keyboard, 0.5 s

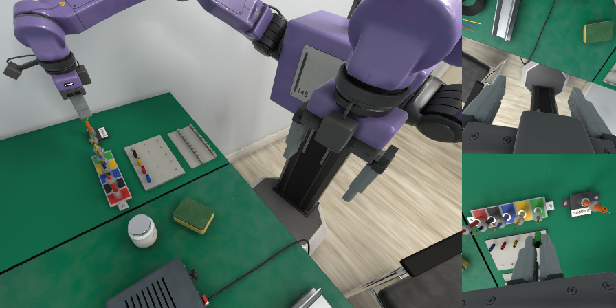R -365 408 495, 1 100 1, -57 0 82, 10. L 155 261 214, 0 100 0, -70 0 71, 94. Base. Camera 600, 6 74 67, 100 -7 0

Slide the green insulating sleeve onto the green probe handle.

R> a1 f5 x1
